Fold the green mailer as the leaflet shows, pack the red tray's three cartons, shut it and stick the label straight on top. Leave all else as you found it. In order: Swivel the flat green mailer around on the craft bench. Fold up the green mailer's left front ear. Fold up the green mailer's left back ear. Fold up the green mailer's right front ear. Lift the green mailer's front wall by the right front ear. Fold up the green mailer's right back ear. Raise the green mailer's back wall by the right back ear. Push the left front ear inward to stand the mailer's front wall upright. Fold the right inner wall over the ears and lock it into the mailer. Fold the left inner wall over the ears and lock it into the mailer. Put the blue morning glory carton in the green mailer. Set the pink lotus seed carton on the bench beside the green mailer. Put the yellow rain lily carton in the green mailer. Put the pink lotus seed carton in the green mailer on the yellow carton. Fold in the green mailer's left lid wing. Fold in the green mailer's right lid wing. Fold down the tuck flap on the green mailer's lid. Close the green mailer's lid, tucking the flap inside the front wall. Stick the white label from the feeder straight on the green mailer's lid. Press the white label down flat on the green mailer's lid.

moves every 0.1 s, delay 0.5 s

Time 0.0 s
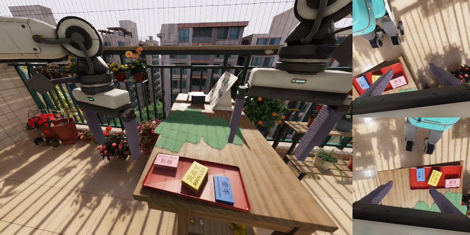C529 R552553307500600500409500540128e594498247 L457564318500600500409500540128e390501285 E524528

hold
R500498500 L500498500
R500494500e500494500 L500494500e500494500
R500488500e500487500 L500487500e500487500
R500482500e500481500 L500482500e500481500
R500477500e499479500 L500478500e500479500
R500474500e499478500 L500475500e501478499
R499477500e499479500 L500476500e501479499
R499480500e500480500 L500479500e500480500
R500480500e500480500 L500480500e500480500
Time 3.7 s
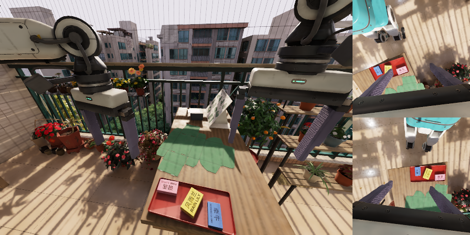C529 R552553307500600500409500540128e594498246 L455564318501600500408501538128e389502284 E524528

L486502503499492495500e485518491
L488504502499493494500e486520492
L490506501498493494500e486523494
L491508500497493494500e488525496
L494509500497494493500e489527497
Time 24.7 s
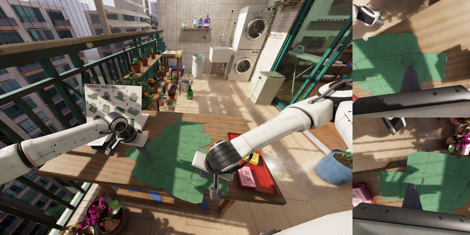C538 R529633317496596529408486536000e598537312 L463633342522596519408514536000e402557271 E482538

R501508510499496500500e508507496 L498508501499496501500
R503508520499493500500e515508492 L497508501499493501500
R505508530501490500500 L496508500499490500500
R507508538501488500500 L496508500499487500500
R507508543501487500500e513503491 L497508499498486500500
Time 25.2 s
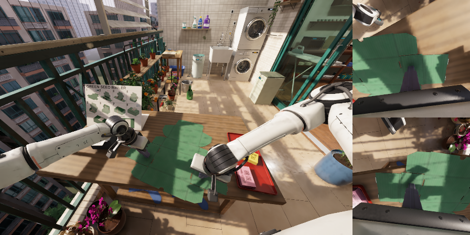C538 R528637318497595530408486536000e596540314 L463637343522595520408514536000e403560271 E482538

R506508544501486500500e510506493 L498508499498485500500
R505508540501486500500 L499508498498485500500
R504508539502487500500 L500508498499487500500
R503508534502489499500 L502508498499489500500
R503508527502492499500 L502509499498491500500
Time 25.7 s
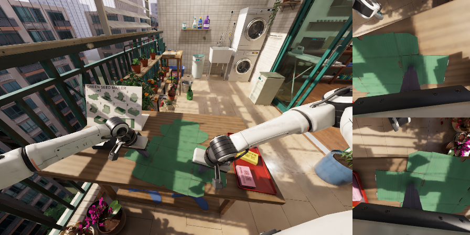C538 R529637326492596527403486521000e602540311 L461637344519595524403514522000e402560271 E482538

R502508520502494500500 L502508499498494500500
R502508513
R502507509
R502502505 L502502499
R499496505501500500500 L501495496498500499500
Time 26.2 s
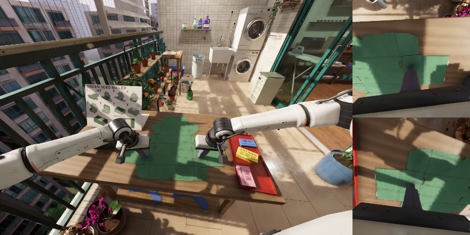C538 R530637344485596524401486497000e605540309 L461637344512595528401514497000e403559271 E482538

R482494505498500504500 L499488484494501501500
R462493505496499509500 L494484471492501503500
R454494506495499511500 L485492466498501506500
R455496506496499512500e482503511 L478503466506500508500
R464502504496499510500 L477507470510499508500
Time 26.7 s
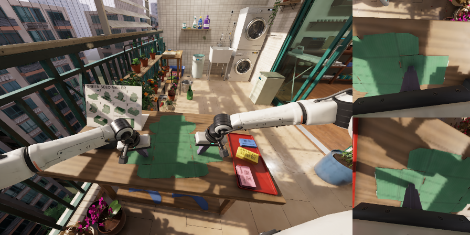C538 R531637348484596524401485492000e605540308 L461637343511596527401513492000e403559271 E482538

R475508502497499507500 L481507476510499506500
R488512501 L490512486506500504500
R497513500500500502500 L497517495
R502515499 L500513500
R503518498
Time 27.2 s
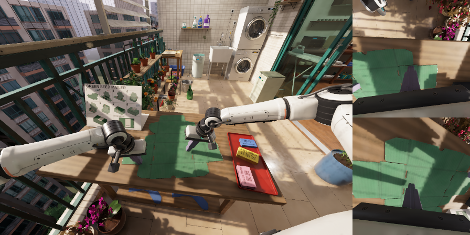C538 R513634351470594517405471492000e597540313 L455633329503597525400505492000e395555266 E482538

R504519498
hold
hold
R503502498 L500491501
R503488497499501498500 L499478501
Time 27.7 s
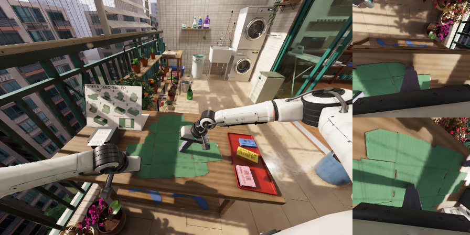C538 R506637352462591515407463492000e593544315 L450638323497594535400500492000e390557261 E482538

R500491496500503499500 L497485503500502500500
R498502495501504500500 L496505502500504500500
R499513496 L496518502
R501515498 L498519502
R502515499 L501512500500501500500
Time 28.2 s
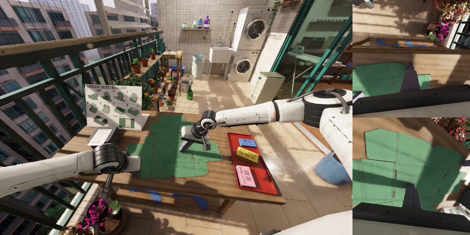C538 R506637352462591514407463492000e594544314 L450637322497594534400500492000e390556261 E482538

R503519498499500499500e496504502
R503519498
hold
hold
R505519498 L505505500
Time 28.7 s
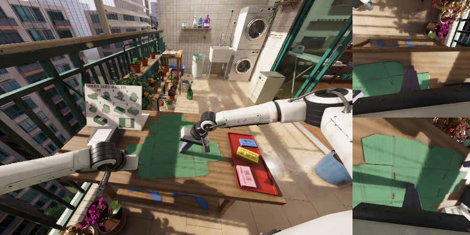C538 R506637350463591516407463496000e595544314 L449638323498594534400500496000e389556260 E482538

R507519497 L510503500
L515502500
L517502500
L511501501
L507500501
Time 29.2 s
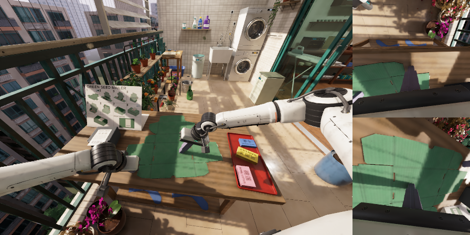C538 R506637351462591517407462496000e594544315 L449638324498594535400499496000e389556261 E482538

L507496501
L507493501
L508490502
L509489502
L510487502
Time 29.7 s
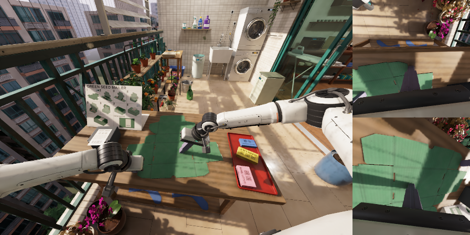C538 R506637350462591517408462496000e595544315 L453638324497594534400498496000e392557263 E482538

L512486502
L516485502
L519485502
L522488502
L523494502500500497500
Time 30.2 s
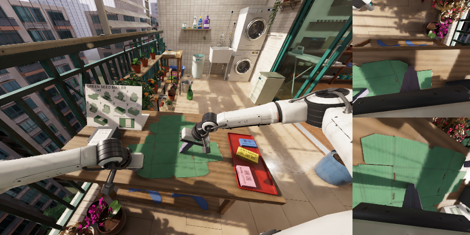C538 R506637350462591517408462496000e595544315 L453633324497594534400498496000e392555264 E482538

L525504502500500493500
L524508503500500489500
L524506501500501485500
L524502500500501483500
L524508500501500482500
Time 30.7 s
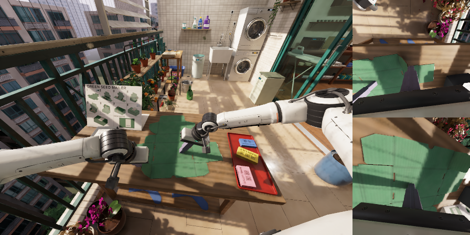C538 R506637350461591517408462495000e595544315 L461625324498594534400499496000e395551267 E482538

L524516502501500482500
L519521502500500488500
L513520502500500494500
L507513502
L501503501
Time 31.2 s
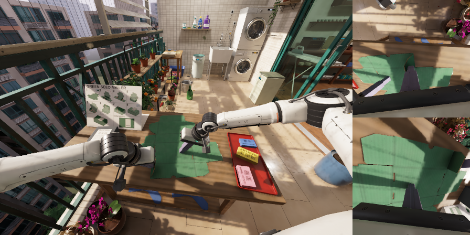C538 R506637350461591517408462495000e595544314 L473627324520592535403523497000e395557266 E482538

L492485501499500503500
L481471501499500506500
L468470501500500509500
L459479505499500511500
L462494527499500511500
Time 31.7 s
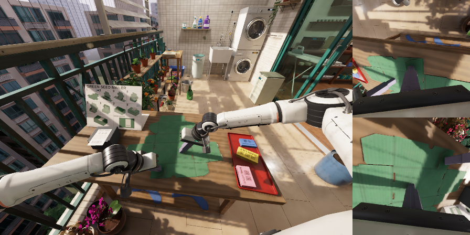C538 R506637350461591517408462495000e595544315 L481635324534587536407538497000e394566262 E482538

L470506550500500511500
L474512561501500512500
L474511563502500512500
L474513563502499511500
L476516561502499509500
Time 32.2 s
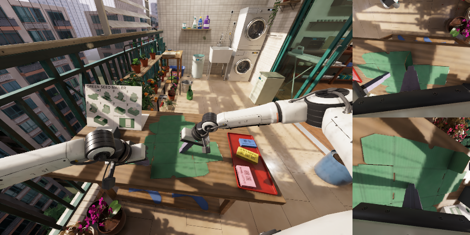C538 R506637350461591517408462495000e595544315 L466623326521591535403524496000e389556261 E482538

L483522553503500506500
L490525542504500503500
L499521524
L507515510502500501500
L511508503
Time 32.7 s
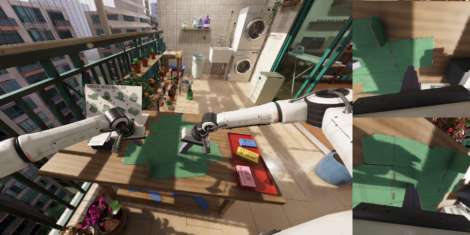C538 R506637350461591517408462495000e595544315 L451628357503593537400504496000e403554272 E482538

L511504502
L508501502
L507500502
L507497502
L507494502
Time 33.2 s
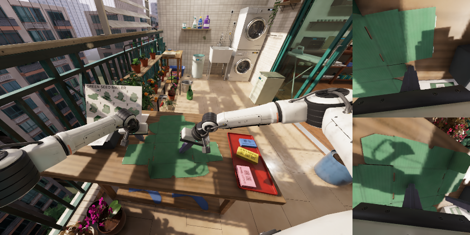C538 R506637350461591517408462495000e595544314 L450637371499592540400500497000e417559279 E482538

L508492502
L509490502
L511488502
L512487502
L515487502
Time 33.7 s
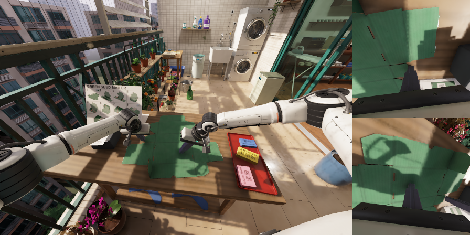C538 R506637350462591517408462496000e595544314 L451636371497591540400499496000e419559279 E482538

L519487502
L522489502
L524495502500500498500
L525504502500500494500
L527512502500501489500
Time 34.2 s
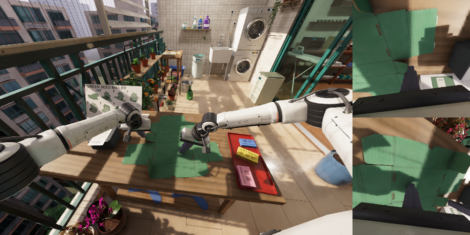C538 R506637350461591517408462496000e595544315 L453629371497591540400499496000e419556280 E482538

L525510501500501485500
L524504500501500482500
L525509500501500481500
L525517502500500482500
L519522502500500488500
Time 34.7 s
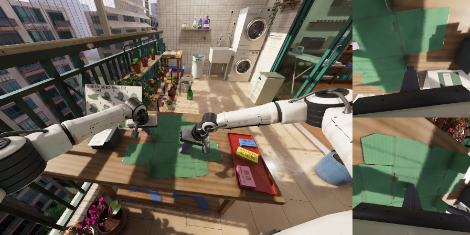C538 R506637350461591517408461495000e595544315 L463625372502591541400504496000e422553282 E482538

R507517498 L514521502500500495500
R504506499 L508514501500500498500
R505494498498501496500 L501503501500500500500
R522486491498500492500 L490485500500500503500
R541482483497499487500 L484472497499500506500
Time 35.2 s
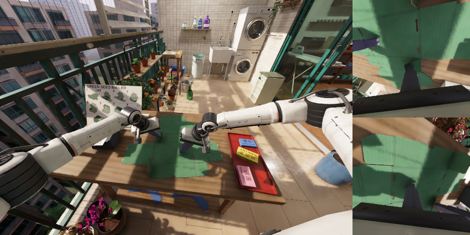C538 R506637350461591517408462496000e595544314 L476631371530586542406535496000e420562279 E482538

R551486477499499486500 L495480481495502505500
R551493473502499486500 L511499465491503502500
R549502470507501486500e524493482 L519510459488504499500
R545508468512501487500e522502482 L521513460487505497500
R537509471513501489500e521515483 L518517468489504496500
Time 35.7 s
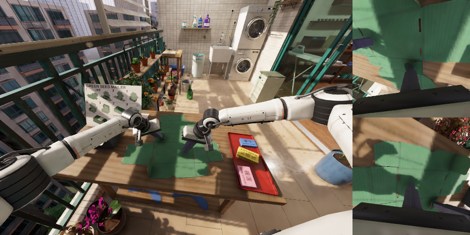C538 R513633347469594514405470497000e597541313 L476630371530586542406535496000e420564277 E482538

R529508476511501492500e516516486 L513519478492503497500
R516505487506501496500e507506493 L506513489
R505502496502500498500e502502499
Re500501501
R500501500
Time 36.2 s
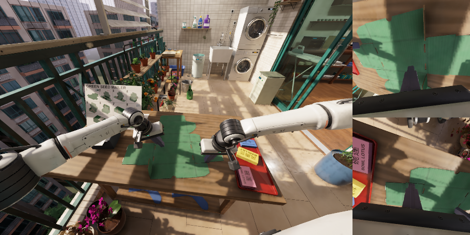C538 R538632332493596526400494495000e610537303 L483631353532592524406534497000e416561277 E482538

hold
R500502500 L500503500
R500505500 L499508500
R500506500 L498512499
R500504500 L498515499
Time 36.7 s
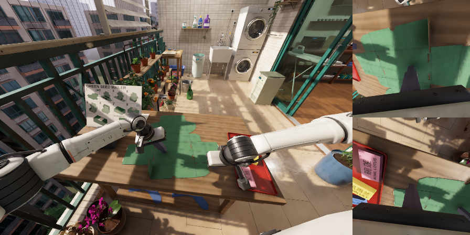C538 R544634327499594534400500496000e615542299 L485636349534592519407535497000e417564276 E482538

L497517498499500500500
L497517498
hold
hold
hold
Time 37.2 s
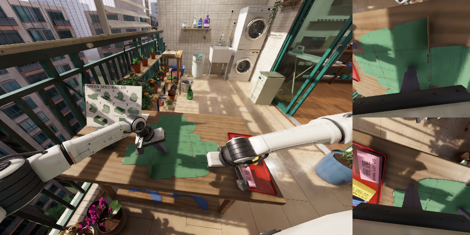C538 R544636327499594534400500496000e614542300 L485637349535592519407536497000e417565277 E482538

hold
R499501502
hold
hold
R500501502
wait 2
R497505501 L498518498
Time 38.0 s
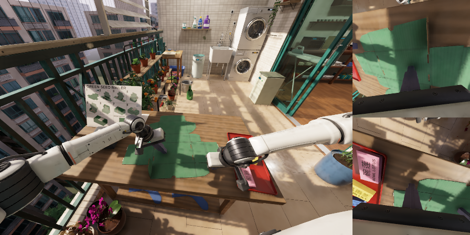C538 R544636327499594534400500496000e614543301 L485637349536591519407537497000e417566277 E482538

R493509499 L498519497
R490507499
R489502500
R490502501
R494500502
R495497502
R494494502
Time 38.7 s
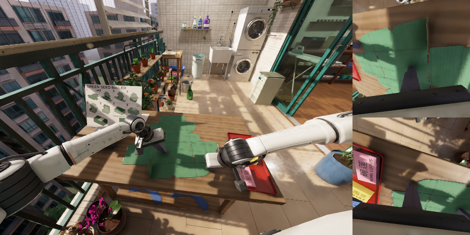C538 R543638327499594534400500496000e612543302 L485637349536591519407537497000e417566277 E482538

R494491502
R493489502
R491487502500500502500e498491501
R489486502
R486485502
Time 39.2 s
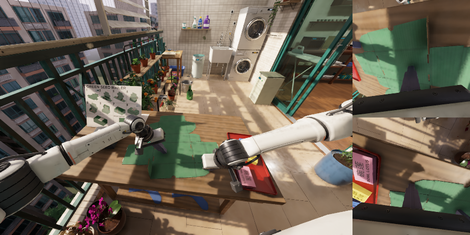C538 R541637327500594534400501496000e609543305 L485637349536591520407537497000e416566276 E482538

R483485502
R480488502
R477493502
R475502501500499506500
R477508501500500510500
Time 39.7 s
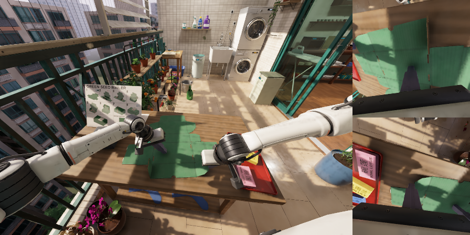C538 R539631327500594534400501497000e608540306 L485637349536591520407537497000e416566277 E482538

R477506500499500515500
R476502499499500518500
R475507499499500519500
R475516500499500518500
R480521501500500513500
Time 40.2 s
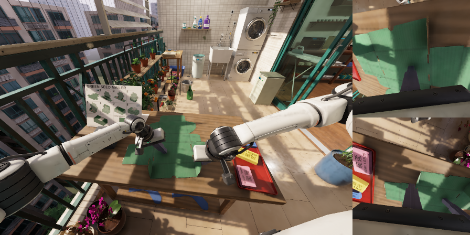C538 R530625326497594534400498496000e602538310 L485637349536591520407537497000e417566277 E482538

R486521500500500506500
R492514500500499502500
R498504501
R507487502499500498500e506487497
R517471503499500494510
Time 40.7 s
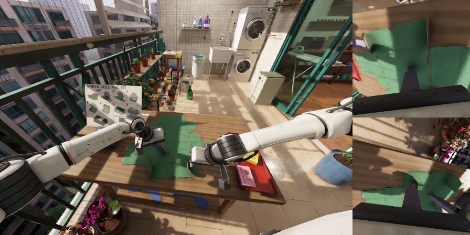C538 R516630325469589533405468497000e608545306 L485637349536591520407537497000e416566277 E482538

R526468503500500489500
R530475500499500485530
R521485493493499480500
R508492485487498477500
R500496488490499483500
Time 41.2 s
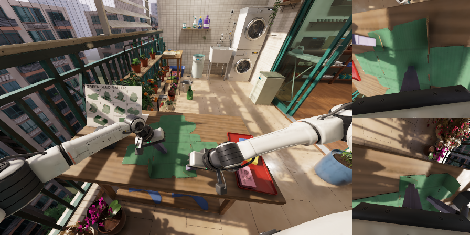C538 R514633325464587533407464496000e608546306 L485637349536591520407537497000e416565276 E482538

R500499495
R501500500499500498500
hold
hold
hold
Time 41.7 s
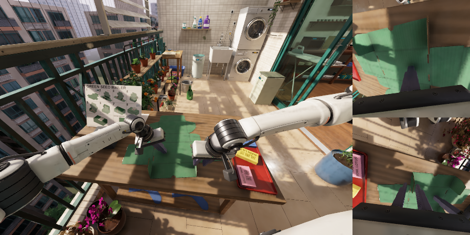C538 R525620322491597524400492496030e603535309 L485637349536591520407537497000e416565277 E482538

R501502502
R499506503499500500494
R497515504 L497520496
R496521504500500500490
R497519504
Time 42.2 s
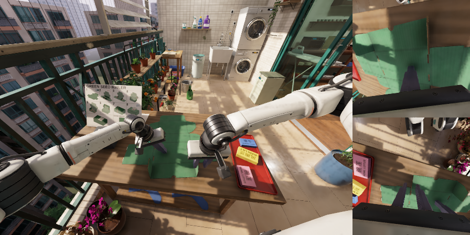C538 R525620320498598521400499496030e598533312 L485637349536591520407537497000e416565277 E482538

R499513504
hold
R500502501500500501480
Re501497499
hold
